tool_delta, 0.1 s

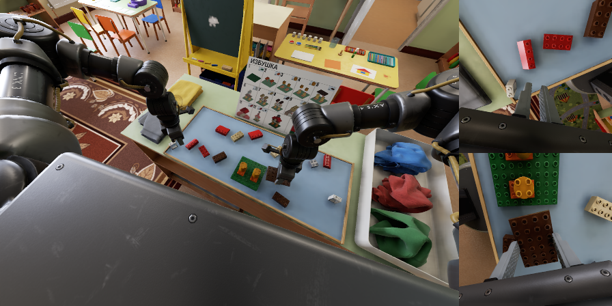R 197 573 227, 1 100 0, 29 0 96, 57. L -217 557 379, 0 100 -1, 39 -1 -92, 15. Base. Camera 670, 0 87 49, 100 0 0

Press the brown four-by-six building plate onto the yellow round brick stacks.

R560504493500501511490 L464467508500499483500 B500500500
